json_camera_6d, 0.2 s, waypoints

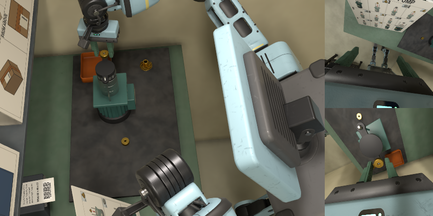R -178 -170 1395, 4 54 84, -99 -8 10, 35. L 12 223 901, 4 54 84, -22 -82 54, 110. Base. Camera 1337, -4 -54 -84
{"right": {"position": [-0.178, -0.170, 1.395], "rotation": [-0.125, 0.836, -0.534, -0.991, -0.081, 0.105], "gripper": 0.035}, "left": {"position": [0.012, 0.223, 0.901], "rotation": [-0.975, 0.204, -0.088, -0.219, -0.816, 0.535], "gripper": 0.110}, "base": [0.000, 0.000, 0.000]}

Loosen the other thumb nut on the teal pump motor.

{"right": {"position": [-0.178, -0.170, 1.395], "rotation": [-0.590, 0.690, -0.419, -0.806, -0.476, 0.352], "gripper": 0.035}, "left": {"position": [0.012, 0.223, 0.901], "rotation": [-0.975, 0.204, -0.088, -0.219, -0.816, 0.535], "gripper": 0.110}, "base": [0.000, 0.000, 0.000]}
